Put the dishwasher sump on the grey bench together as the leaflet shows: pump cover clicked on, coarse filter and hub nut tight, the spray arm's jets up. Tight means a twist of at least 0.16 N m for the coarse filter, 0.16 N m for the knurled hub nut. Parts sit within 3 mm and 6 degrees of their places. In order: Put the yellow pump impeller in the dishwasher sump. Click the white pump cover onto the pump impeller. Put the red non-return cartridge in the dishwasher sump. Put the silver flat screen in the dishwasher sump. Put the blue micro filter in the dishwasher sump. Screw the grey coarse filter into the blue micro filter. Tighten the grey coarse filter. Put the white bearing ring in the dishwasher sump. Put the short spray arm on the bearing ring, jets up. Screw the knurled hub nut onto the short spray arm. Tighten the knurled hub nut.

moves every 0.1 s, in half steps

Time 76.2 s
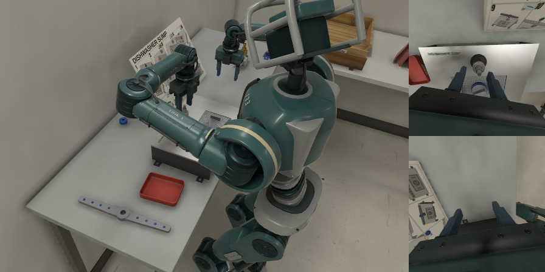C545 R536702547500600500592500460068e611650546 L491694481499600500561501579051e462633414

L453442442500492500500
L437488420498490499500
L430526406498490499500
L427540403500490500500
L428540401500488500500e476518389
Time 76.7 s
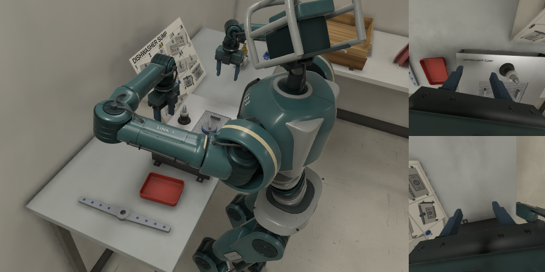C545 R536702547500600500592500460068e611650546 L475693462500600500555500584062e453633390

L432540400500488500500
L438540397498488499500
L444542393498490499500
L450540391500490500500
L458540388499488502500
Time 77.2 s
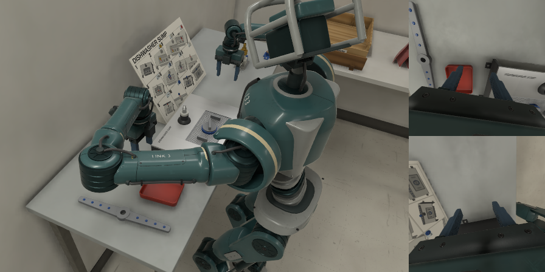C545 R536702547500600500592500460068e611650546 L458705432500600500545500589062e452639360

L465540386497488501500e532520392
L471540382498488499500e544516390
L473538381500488500500
L475540382500490500500
L478538390498490499500
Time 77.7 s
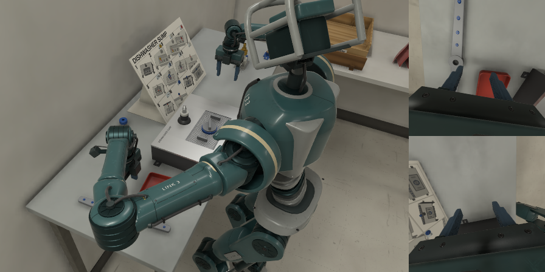C545 R536702547500600500592500460068e611650546 L451716401501600500536500593062e464645331

L483532405497490501500
L488530432
L492530464500498500500
L495524487
hold
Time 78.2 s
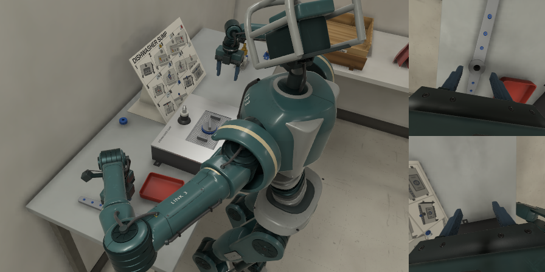C545 R536702547500600500592500460068e611650546 L448722388501600499532500595062e473648320

L500502500
hold
hold
L500518500
L500536500500498500500
L498544499
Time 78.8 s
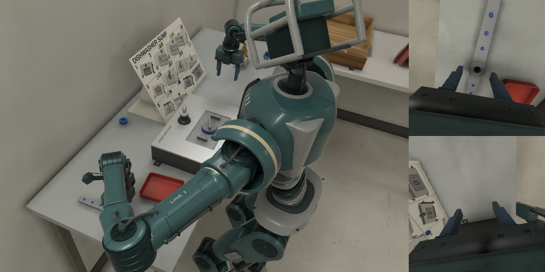C545 R536702547500600500592500460068e611650546 L449725388501600499532501595062e472649321

L498536499
L500520500
hold
hold
L500500500500500500460
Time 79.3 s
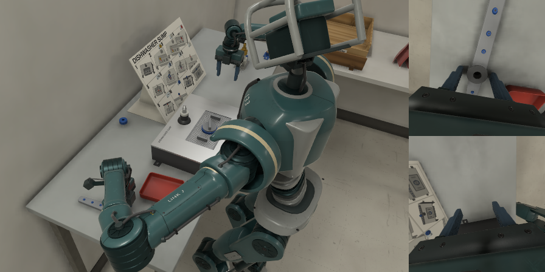C545 R536702547500600500592500460068e611650546 L448731388501600499532501595061e471650322

L500500500500500500460
L500500500500500500460
L500500500500500500460
L500500500500500500490
L500500500500500500490
L500498500500500500490
L500484500
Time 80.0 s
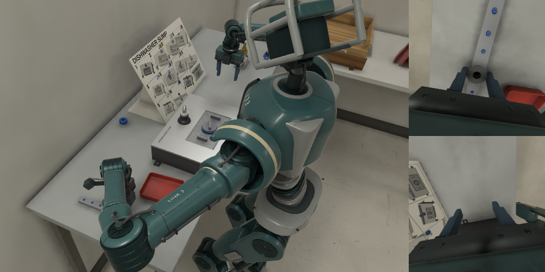C545 R536702547500600500592500460068e611650546 L448731388501600499532501595043e471650322

L500470500
L500466500
L500470500
L500482500
hold
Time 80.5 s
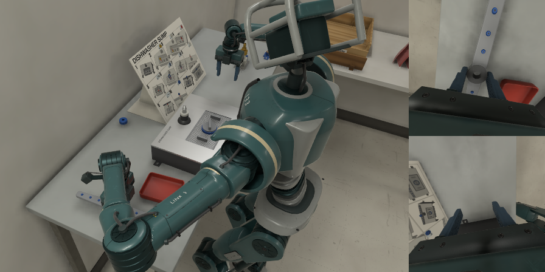C545 R536702547500600500592500460068e611650546 L448724388501600499532501595043e473649321

hold
L500500500
L501494503
L504470511500498500500
L511444525500492500500
L526436560499474502500e470480533
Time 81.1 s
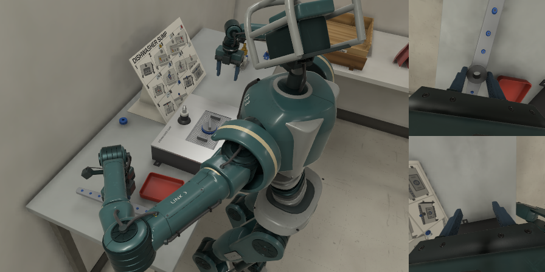C545 R536702547500600500592500460068e611650546 L449718391501600499529500596043e472648321

L542444593500456500500e445474566
L551452614500448500500e431468592
L552456616500448500500
L553454617501448498500
L554456615501446498500
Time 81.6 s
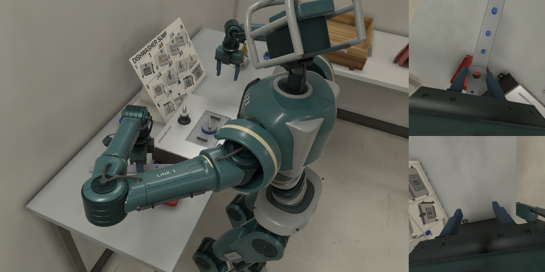C545 R536702547500600500592500460068e611650546 L462705418500600499486501599043e457640344

L553456617501446498500
L553456617502448501500e475464627
L552454616502448501500e490458629
L552454616502446501500
L552456616502446501500
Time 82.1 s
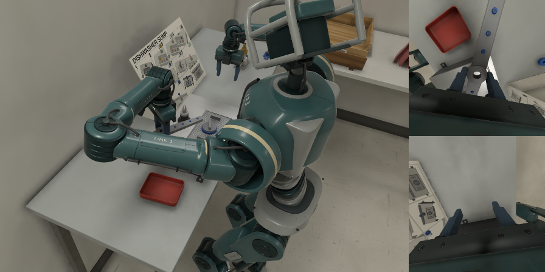C545 R536702547500600500592500460068e611650546 L476694449500600499442501581043e452631378

L552456616502448501500
L552456616502448501500
L550458611503448499500
L542476593501456498500
L529494569500464500500
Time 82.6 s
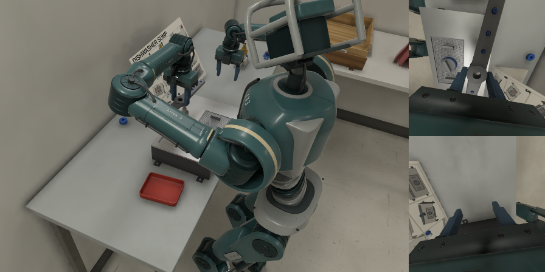C545 R536702547500600500592500460068e611650546 L489684477500600499412501548043e461625408

L516514542502478501500
L507524523e509504519
L502532510
L500530504
L500520500
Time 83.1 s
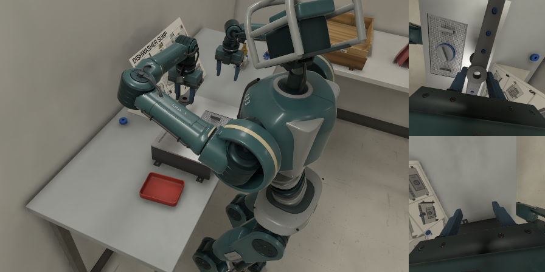C545 R536702547500600500592500460068e611650546 L492689484500600499408500539043e464627415

L500506500
hold
hold
L498516499
L498530499
L501534498
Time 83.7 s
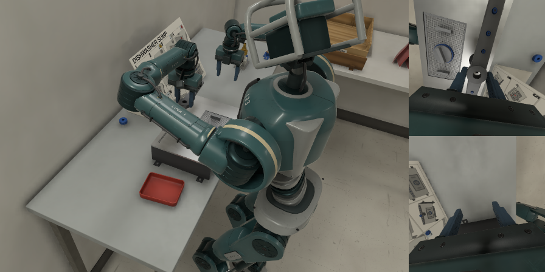C545 R536702547500600500592500460068e611650546 L492694484500600499408500539043e463629415

L501524498
L500512500
hold
L500502500
hold
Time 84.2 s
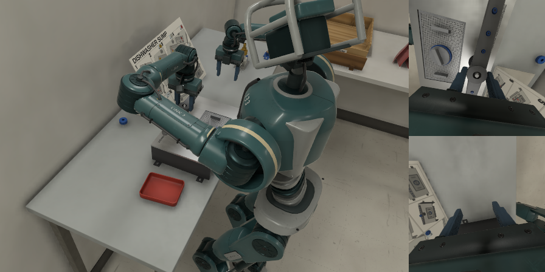C545 R536702547500600500592500460068e611650546 L492697484500600500408500539043e463630415

hold
L500508500
L500518500
L500520500
L500514500
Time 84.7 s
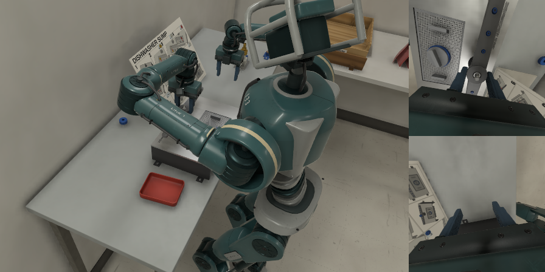C545 R536702547500600500592500460068e611650546 L492700484500600499408500539043e463632415

L500506500
L500502500
hold
hold
L500502500500500500510
hold
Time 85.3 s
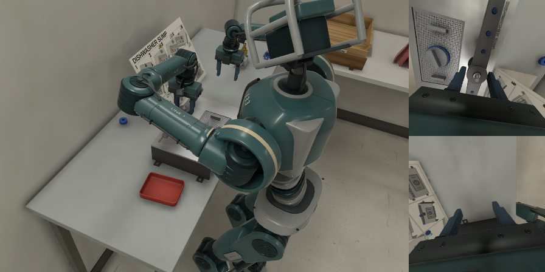C545 R536702547500600500592500460068e611650546 L492701484500600499408500539053e463632415

hold
hold
L500484500
L500458500
L494428499
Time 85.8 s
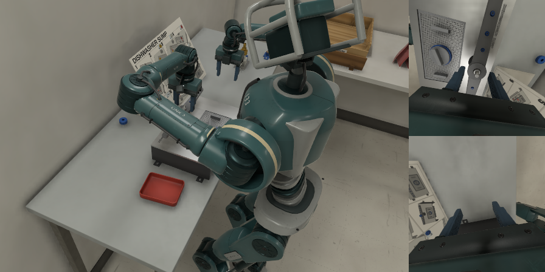C545 R536702547500600500592500460068e611650546 L492695484500600500408500539053e463631415

L483410495
L460422491503496499497
L431458487510492498500
L412500486514488497500
L408534486515488496500
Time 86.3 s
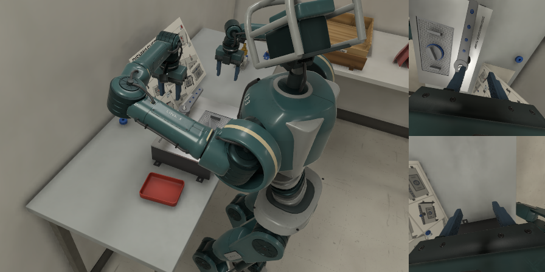C545 R536702547500600500592500460068e611650546 L479683481501600506406499534050e459626405

L412554492514490497500
L413560499514490497500
L414560508514490497500
L415560515512490497500e490538487
L419560526512490497500
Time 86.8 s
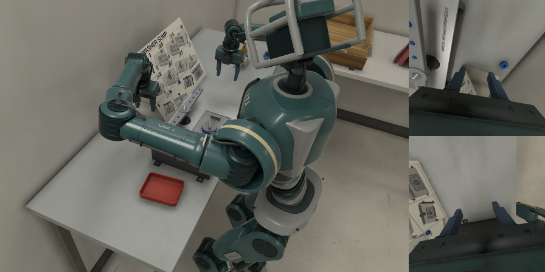C545 R536702547500600500592500460068e611650546 L454700482503598519403499524050e454637397

L419560535512490497500
L421558542514490497500
L422558549514492497500
L428554549512492497500
L436550546512492497500
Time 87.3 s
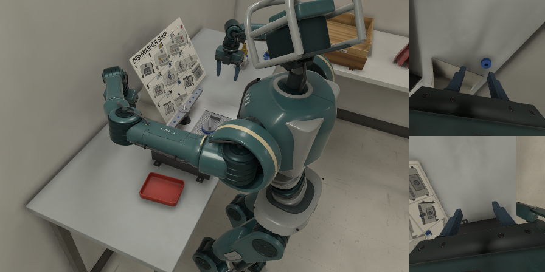C545 R536702547500600500592500460068e611650546 L436714492505596529402500517050e456650406

L452542534510492498500
L475538517
L492524509
L498510504
hold
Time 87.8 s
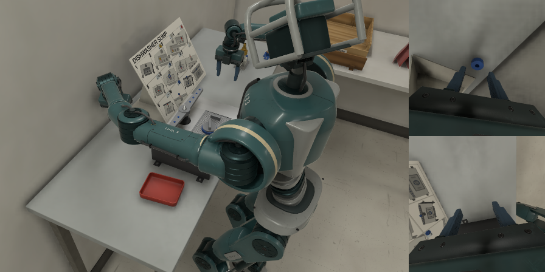C545 R536702547500600500592500460068e611650546 L429722497505594533401500514050e460657413

L500500500
hold
L502510501
L502528501
L501540503
L501538503
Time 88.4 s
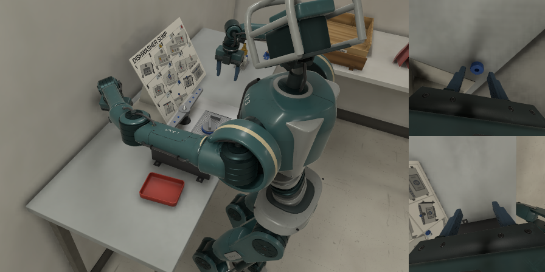C545 R536702547500600500592500460068e611650546 L429726497505594533401500514050e461659414

L502526501
L500512500
hold
L500500500
L500500500500500500460
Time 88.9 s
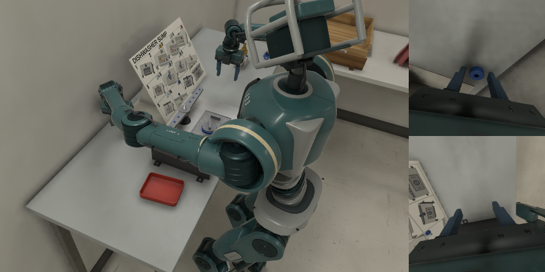C545 R536702547500600500592500460068e611650546 L429730497505594533401500514050e462661415

L498500499500500500460
L500500500500500500460
L500500500500500500463
hold
hold
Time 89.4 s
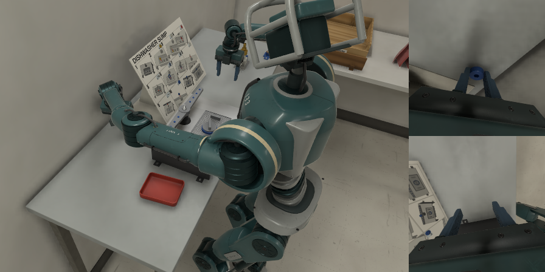C545 R536702547500600500592500460068e611650546 L429730497505594533401500514031e462661415

L500492500
L502478501
L500466500
L500466500
L500476500
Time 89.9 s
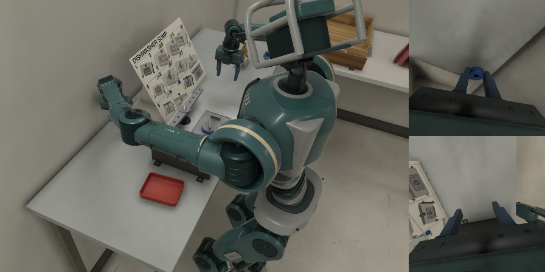C545 R536702547500600500592500460068e611650546 L429724497505594533401500514031e461658413

hold
hold
hold
L509472495500494500500
L518444488500486500500
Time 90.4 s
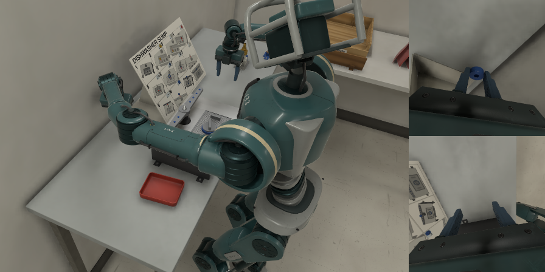C545 R536702547500600500592500460068e611650546 L430719497503594533401500511031e460656412

L531440479500464500500
L545456472500442500500
L554468467501430498500
L559468465499426497500
L562470464499422497500e500438485
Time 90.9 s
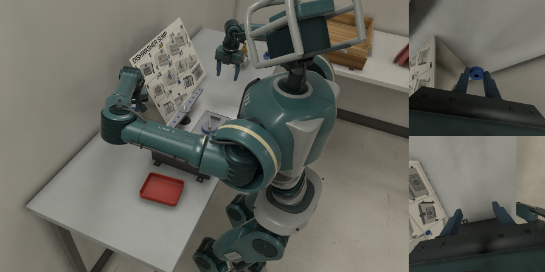C545 R536702547500600500592500460068e611650546 L442708489485594530410499457031e454643399

L566468463498418499500
L572466466498414499500
L577466473499412497500
L579466480499410497500
L582464488498408499500
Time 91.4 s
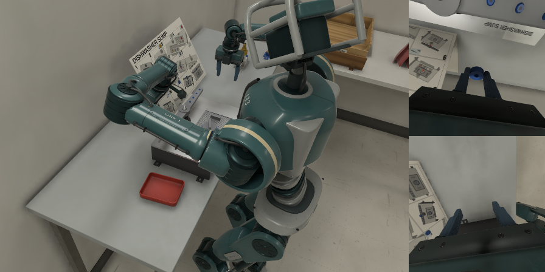C545 R536702547500600500592500460068e611650546 L459700482469594514458500409031e457629403

L586462494498406499500
L586462503500408500500
L588464508500408500500
L588464512498410499500e559480574
L586468514498414499500
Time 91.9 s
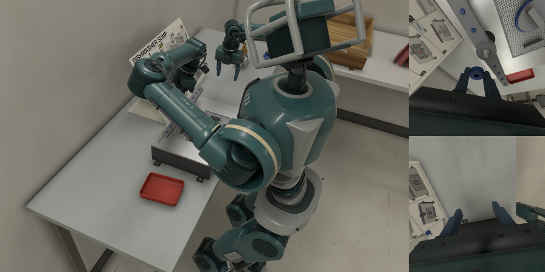C545 R536702547500600500592500460068e611650546 L484689483469594484545499411031e470623422

L565484511500434500500
L543500506500458500500
L519506502500480500500
hold
hold
hold
